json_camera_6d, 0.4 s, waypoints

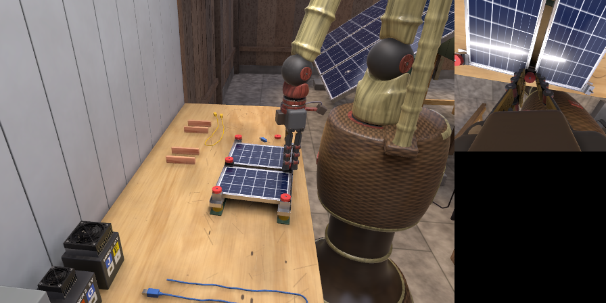R 188 29 995, 1 88 47, -9 -47 88, 24. Base. Camera 584, -1 -88 -47
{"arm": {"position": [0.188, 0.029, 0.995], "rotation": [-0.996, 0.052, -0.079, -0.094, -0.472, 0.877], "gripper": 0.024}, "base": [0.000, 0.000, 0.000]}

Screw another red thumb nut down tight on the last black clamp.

{"arm": {"position": [0.188, 0.028, 0.995], "rotation": [-0.643, -0.366, 0.673, 0.766, -0.310, 0.563], "gripper": 0.014}, "base": [0.000, 0.000, 0.000]}
